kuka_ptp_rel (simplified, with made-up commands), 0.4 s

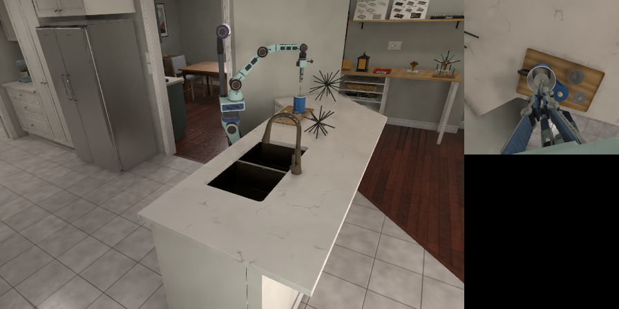R joints -1 38 -14 54 9 88 -5, 626 -54 1224, 0 1 -100, -9 -100 -1, 7. Torso joints 445. Base. Camera -213 -2646 1852, 6 89 -45, 99 -9 -5

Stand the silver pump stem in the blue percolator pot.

PTP_REL {A1 -1.96, A2 1.35, A3 -1.87, A4 10.94, A5 1.74, A6 -11.84, A7 -1.56}
GRIP(0.0)
SET_torso({t1 0.9})
